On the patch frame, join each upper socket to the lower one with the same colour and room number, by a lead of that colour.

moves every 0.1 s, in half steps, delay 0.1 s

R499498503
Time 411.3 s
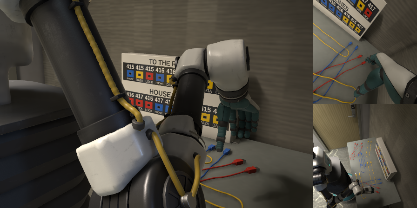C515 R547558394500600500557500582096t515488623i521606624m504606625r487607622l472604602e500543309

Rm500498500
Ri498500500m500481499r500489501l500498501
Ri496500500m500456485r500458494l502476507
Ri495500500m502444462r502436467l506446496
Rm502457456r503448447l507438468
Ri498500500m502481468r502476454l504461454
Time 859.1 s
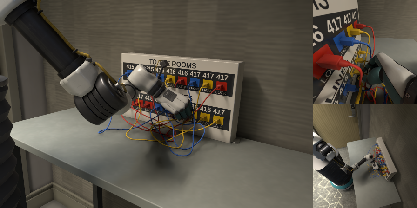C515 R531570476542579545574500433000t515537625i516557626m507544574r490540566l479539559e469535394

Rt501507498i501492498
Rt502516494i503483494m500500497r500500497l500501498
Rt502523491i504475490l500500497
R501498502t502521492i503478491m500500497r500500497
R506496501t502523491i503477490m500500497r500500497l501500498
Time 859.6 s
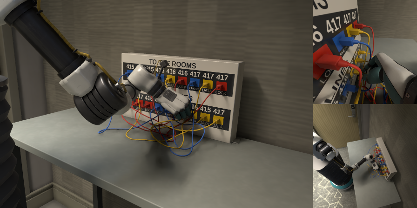C515 R531570476542579545574500432000t515538625i517555626m507544572r490540564l479539557e469535394

R507496502t503524491i503476490m500500497r500500497l501501498
R505496509m500500497l501501498
R503498516m500500497r500500497l500500498
R503498519t505524491m500500497l500500498
R504498523
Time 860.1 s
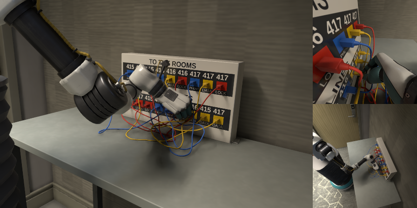C515 R532570476542579544573499432000t512539625i516555627m507544567r490540560l479540554e469535395

R505500527m500500497r500501498l500501498
R506500532
R507500533
R508500535i505474489m500501498r500501499l500501499
hold
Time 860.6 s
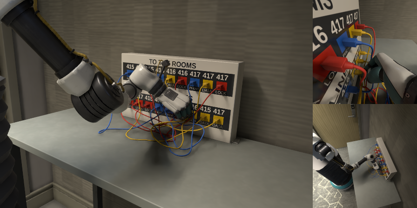C515 R532570477542580543573499431000t511541624i516557627m507544564r490541557l479541552e467535399

hold
Rr499501499
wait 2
R507502518
R506502511
R504502505
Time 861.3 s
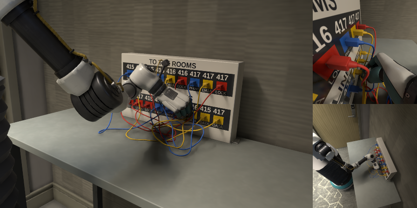C515 R532570478542580543573499431000t511542624i516558627m507545562r490542556l478542551e467535400

R502500499
R500500497
R497500497
hold
hold
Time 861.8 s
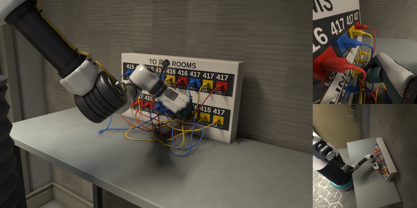C515 R532570477542579545574500432000t512540625i516555627m507545562r490542556l478542551e469535396

Rt504520492i504477491r500501500
Ri504478491m500500501
R497496500t503512495i502486495m500499503r500500502l500500501
R497492500t503498498i500502498m500499506r500499504l500499503
R497484497t502488499i499512499m500498508r500499506l501497506
R498474494t502487500i499514499m500499509r500499504l501498507
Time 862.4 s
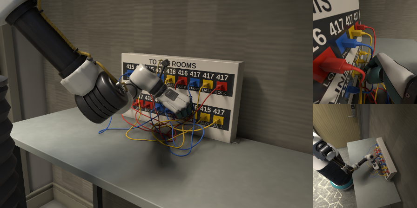C515 R532569477542579545574500432000t513538625i516555626m507544565r490542558l478541552e470535395

R499474493t501486500i498513500
R501482494t500493500i499506500m500500502r500500502
R499490496t501497500i500501500m500500501r500500502
Rr500500502
Rr500500502
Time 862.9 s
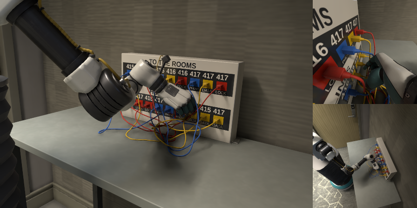C515 R532565475542579545574500433017t515524624i515568625m507543574r490541563l479539559e472533393

hold
Rt501501500r500499501
R489496486r500499501
R472492463t500501500
R456488438
R444486419
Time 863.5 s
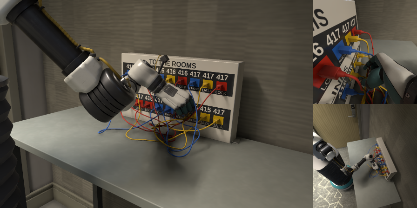C515 R530565472542579545574500433015t516525624i515568625m507543574r490540566l479539559e474532389

R449468423499502498500
R467434444496506493500t500501500
R491402476494508489500
R510388502494510487500
R525384521493510485500
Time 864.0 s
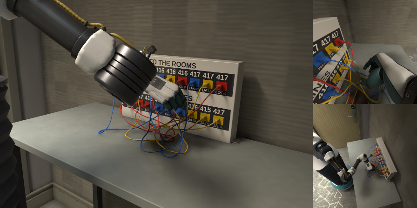C515 R521553457547578543572495430015t515526624i515568625m507543574r490540566l479539559e488514375

R536384530496510485500e537416547
R544390534497508487500e524438542
R552394535498506488500e514458535
R555398529501506492500e507480533
R559396527505508496500e501486530
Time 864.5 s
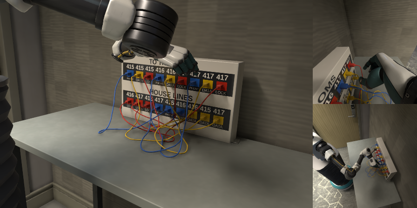C515 R532526463558573536565485426014t515526624i515568625m507543574r490540566l479539559e497495386

R559394521507508499500e505482527
R558396514508508501500e506464523
R558394507510508502500e508456519
R558390498512506505500e510434512
R556392492515506506500e511430504
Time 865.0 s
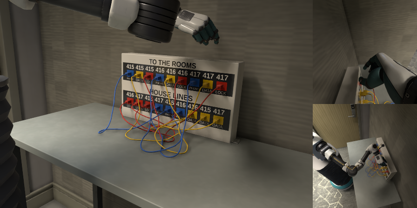C515 R547499468560571536560489421014t515526624i515568625m507543574r490540566l479539559e498488393

R555388488518504506500e509432498
R554392484519500507500
R554390481521498506500
R553396477522494505500
R552394472524492504500
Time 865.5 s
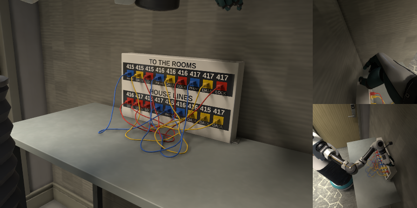C515 R562473465556569546559506419014t515526624i515568625m507543574r490540566l479539559e500471392

R550402472527492504500
R542410473524492501500
R532430476520492499500
R522448482516494500500
R511470491510496500500
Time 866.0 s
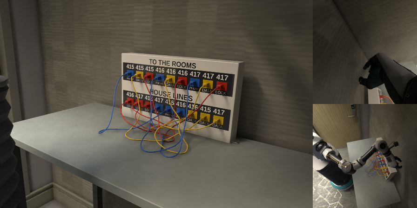C515 R575450459551559563564523427014t515526624i515568625m507543574r490540566l479539559e500459387

R503484497
hold
hold
hold
hold
